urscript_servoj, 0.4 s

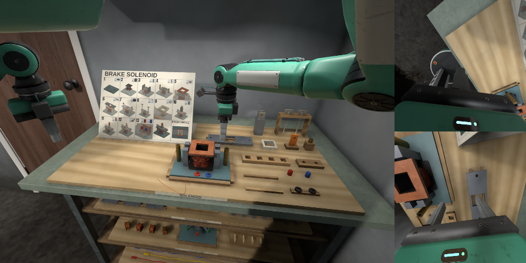R joints 27 43 -50 92 48 -81 -45, 526 -310 103, 0 0 -100, 99 -15 0, 76. L joints 13 39 -46 123 37 -99 95, 378 194 177, 1 -1 -100, 64 -77 1, 0. Torso joints 946. Base. Camera -66 -195 448, 86 -2 -50, -3 -100 0
servoj([0.4719, 0.7467, -0.8674, 1.5989, 0.8448, -1.4211, -0.7929]) # right
rq_move(79) # right
servoj([0.2297, 0.6857, -0.8065, 2.1499, 0.6387, -1.7337, 1.6611]) # left
rq_move(255) # left
set_torso([0.946])
set_base([0.000, 0.000, 0.0000])

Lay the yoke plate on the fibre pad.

servoj([0.5353, 0.6888, -0.8642, 1.3303, 0.8694, -1.3224, -0.9707]) # right
servoj([0.2286, 0.6866, -0.8064, 2.1512, 0.6384, -1.7335, 1.6617]) # left
set_base([0.000, 0.000, 0.0004])
